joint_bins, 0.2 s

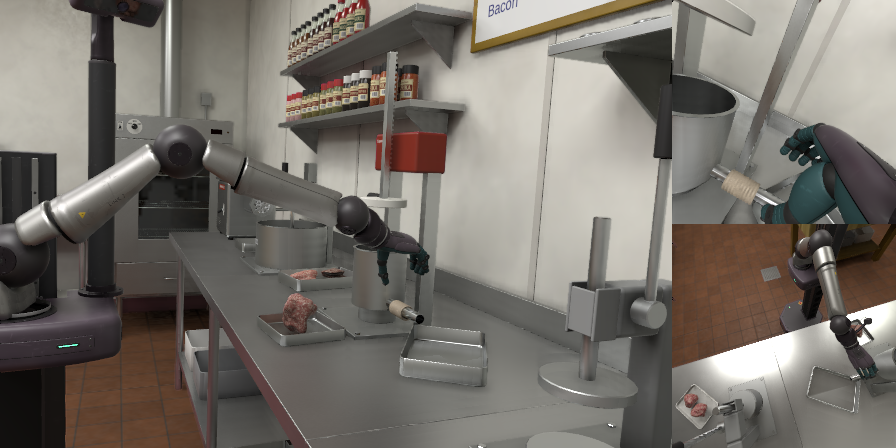R joints -73 55 7 53 -127 -26 129, 135 780 1051, -29 34 -89, 1 94 35, 65, tips 15 7 125, 21 86 125, 4 86 125, -13 87 122, -28 89 109. Torso joints 688. Camera 1199 78 1293, -89 44 -11, 44 90 5

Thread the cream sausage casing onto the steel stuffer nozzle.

done
